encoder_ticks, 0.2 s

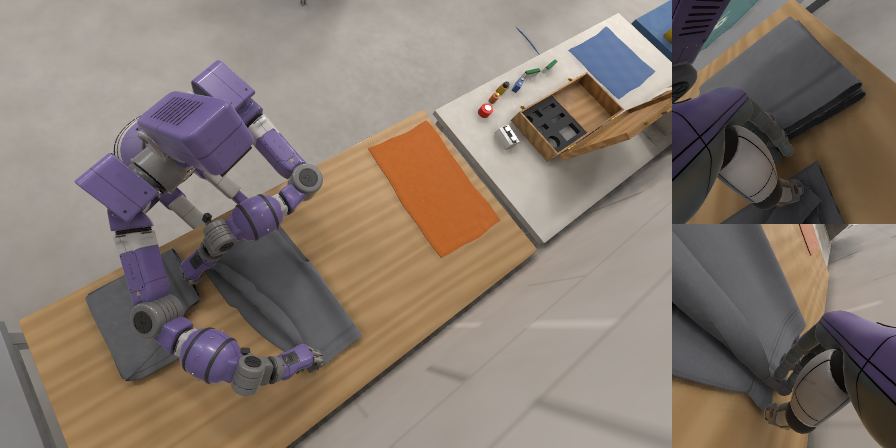R joints 98 39 -46 64 85 -60 -74, 720 -250 859, 50 -8 -86, 29 96 7, 26, tips 15 26 124, 21 68 125, 4 68 126, -12 68 122. L joints 112 -2 -85 108 78 -61 3, 281 -222 850, 0 -1 -100, 28 96 -1, 27, tips 15 -26 124, 21 -67 126, 4 -68 126, -13 -68 122. Torso joints 304. Base. Camera 630 -184 1868, -9 32 -94, 80 59 12
3162,2497,1529,2772,3013,1366,1205,26,15,26,124,21,68,125,4,68,126,-12,68,122,3322,2029,1078,3282,2940,1352,2078,27,15,-26,124,21,-67,126,4,-68,126,-13,-68,122,304,0,0,2048

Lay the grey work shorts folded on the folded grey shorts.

3162,2509,1530,2778,3013,1361,1210,27,15,26,124,21,68,126,4,68,126,-13,68,122,3337,2026,1064,3278,2947,1388,2082,26,15,-26,124,21,-67,126,4,-68,126,-13,-68,122,304,0,0,2048
